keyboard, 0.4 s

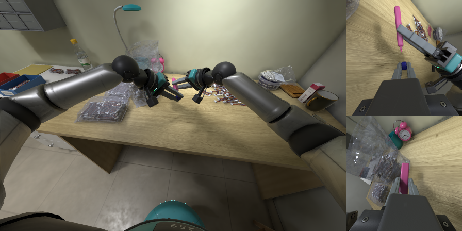R 17 299 469, -61 54 58, 71 70 8, 23. L 21 300 380, 65 68 34, 70 -71 7, 13. Camera 426, 0 73 68, 100 0 0

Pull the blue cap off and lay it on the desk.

R> a1 x23 L> a1 s1 x13
